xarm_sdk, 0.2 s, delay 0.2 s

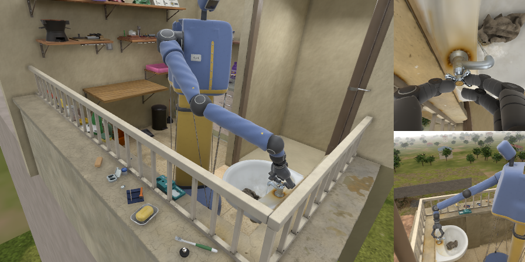R 711 418 866, -25 42 -87, -90 -43 5, 14, tips 0 -20 157, 15 19 160, -15 15 158. Base. Camera 1724 -235 1693, -89 12 -43, 11 99 5
arm.set_servo_cartesian([711.4, 417.9, 866.4, 176.5, 29.1, -66.2])
arm.set_gripper_position(77)
arm.move_thumb(0.0, -19.6, 157.0)
arm.move_index(15.2, 18.8, 160.0)
arm.move_middle(-15.2, 14.5, 158.3)
base.move(0.0, 0.0, 0.0)

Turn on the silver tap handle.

arm.set_servo_cartesian([708.7, 419.0, 863.9, 176.4, 29.0, -66.1])
arm.set_gripper_position(115)
arm.move_thumb(0.0, -24.1, 156.7)
arm.move_index(15.2, 23.1, 160.3)
arm.move_middle(-15.2, 18.6, 158.3)
